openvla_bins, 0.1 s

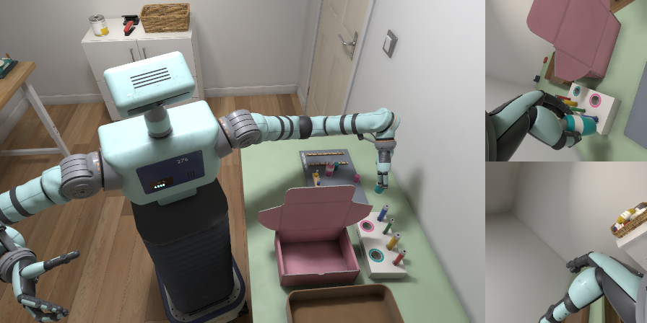R -309 210 549, 99 -15 -1, 10 73 -68, 81, tips 13 -10 103, 18 89 104, 3 90 105. L 474 66 1062, 30 71 64, 24 -70 67, 25, tips 13 -20 104, 20 -58 105, 5 -58 105. Base. Camera 1804, -2 -70 -72

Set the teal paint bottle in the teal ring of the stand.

128 128 128 128 128 128 255 128 128 128 128 128 128 128 128 128 131 137 114 129 138 138 33 128 128 128 128 128 128 128 128 128 128 128 128
